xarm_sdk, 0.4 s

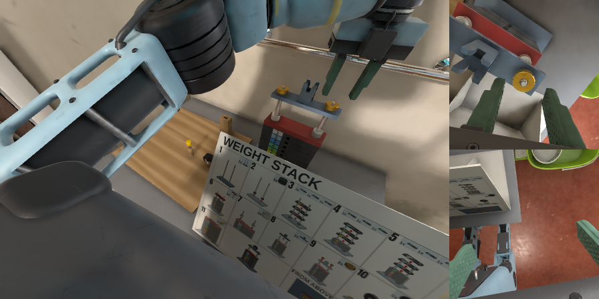R 280 -292 368, -1 0 -100, 0 -100 0, 110. L 571 -29 337, 1 1 -100, 16 -99 -1, 42. Base. Head 27 48. Camera 173 36 516, 60 30 -74, 45 -89 0
right.set_servo_cartesian([280.1, -291.9, 367.8, -179.8, 0.3, 0.0])
right.set_gripper_position(850)
left.set_servo_cartesian([570.7, -29.4, 336.6, -179.5, -0.5, 9.2])
left.set_gripper_position(326)
base.move(0.0, 0.0, 0.0)
head.move(27.0, 48.0)

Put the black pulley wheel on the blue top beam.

right.set_servo_cartesian([279.8, -292.0, 367.8, -179.8, 0.3, 0.0])
left.set_servo_cartesian([552.6, 28.1, 379.5, -179.2, -0.5, 9.5])
base.move(-0.1, 0.1, 0.0)
head.move(26.9, 48.0)
